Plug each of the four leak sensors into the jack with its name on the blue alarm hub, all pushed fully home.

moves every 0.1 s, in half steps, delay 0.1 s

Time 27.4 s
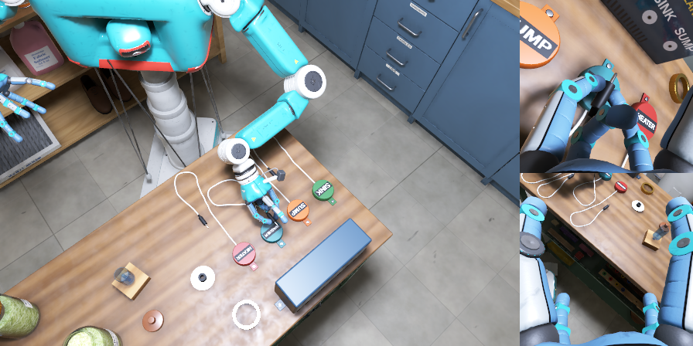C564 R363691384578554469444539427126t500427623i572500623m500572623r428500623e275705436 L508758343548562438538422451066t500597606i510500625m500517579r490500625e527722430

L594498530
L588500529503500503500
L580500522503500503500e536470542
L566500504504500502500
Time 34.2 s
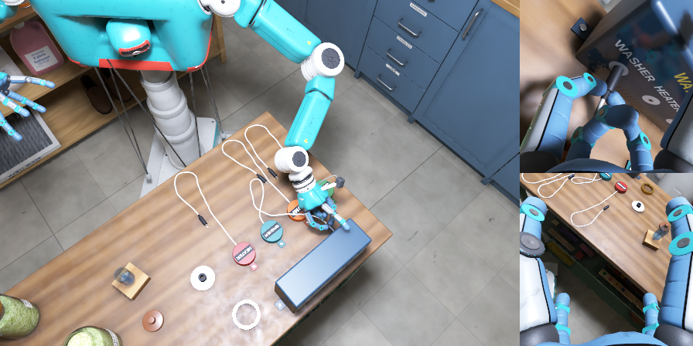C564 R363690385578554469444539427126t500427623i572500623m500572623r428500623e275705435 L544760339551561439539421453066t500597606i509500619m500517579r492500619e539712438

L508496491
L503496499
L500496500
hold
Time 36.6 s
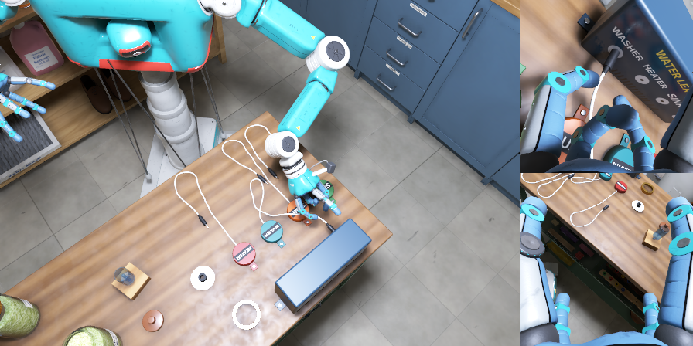C564 R363690384578554469444539427126t500427623i572500623m500572623r428500623e275705435 L535751349552560439539420455066t500597606i518500623m500517579r481500623e543710444

L431490573499496497500
L430496572498496499500
L430500572498494499500
L430502570499494497500
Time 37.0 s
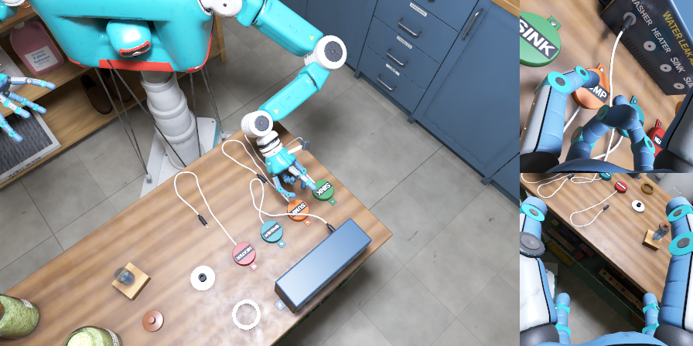C564 R363691384578554469444539427126t500427623i572500623m500572623r428500623e275705435 L520751365555558440539419457066t500597606i518500623m500517579r481500623e541716448

L430506570499496497500
L429510567498496499500
L430520566498496499500
L438532558499496497500
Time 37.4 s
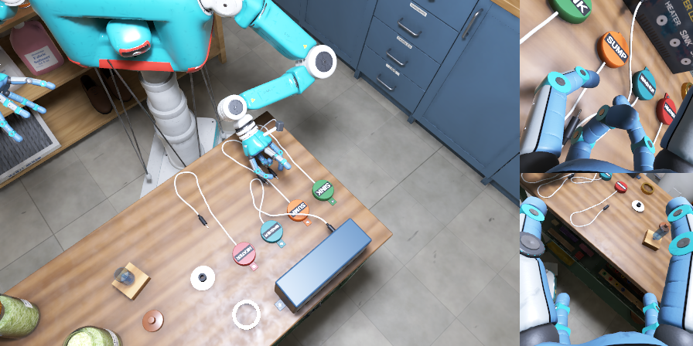C564 R363691384578554469444539427126t500427623i572500623m500572623r428500623e275705435 L506753378557557441540418459066t500597606i518500623m500517579r481500623e537722449

L458546536501496498500
L481554514500496500500
L493546501
L498530499
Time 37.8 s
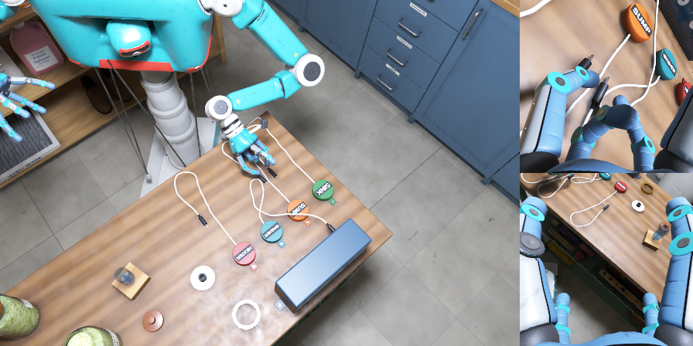C564 R363691384578554469444539427126t500427623i572500623m500572623r428500623e275705435 L498764384559556442540417461066t500597606i518500623m500517579r481500623e529732451

L500514500
hold
hold
hold
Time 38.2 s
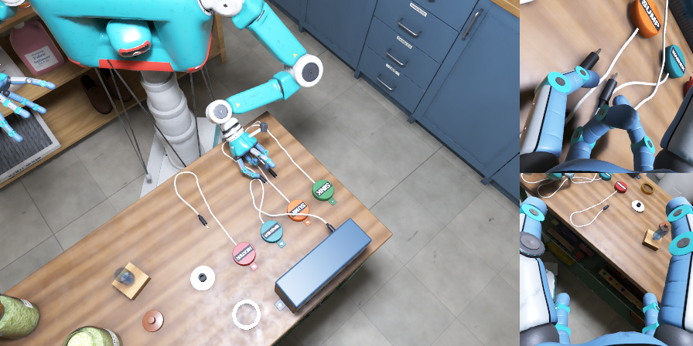C564 R363691384578554469444539427126t500427623i572500623m500572623r428500623e275705435 L498766384559556442540417461066t500597606i518500623m500517579r481500623e528732452

Li503500500r497500500
hold
hold
hold
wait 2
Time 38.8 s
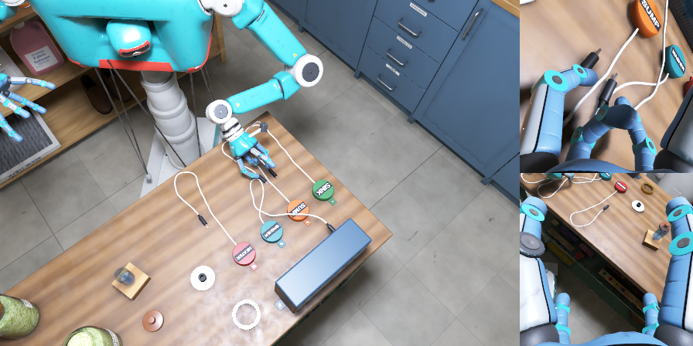C564 R363691384578554469444539427126t500427623i572500623m500572623r428500623e275705436 L498766384559556442540417461066t500597606i521500623m500517579r479500623e528732452

hold
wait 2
L502498490
L506500481498502499500
L505504478498504499500
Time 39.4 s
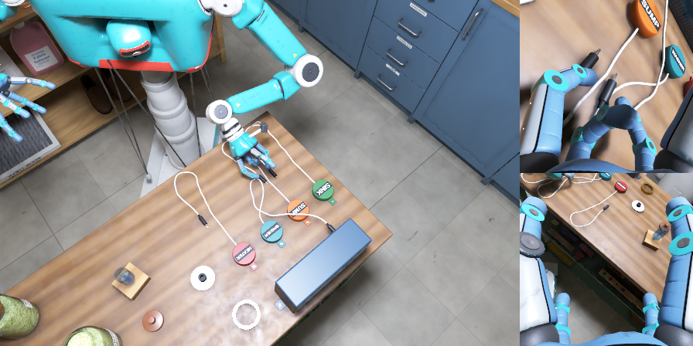C564 R363691384578554469444539427126t500427623i572500623m500572623r428500623e275705435 L499766383559556442540417461066t500597606i521500623m500517579r479500623e528732451

L504506480500504500500
L503508488
L501508498
L499508502
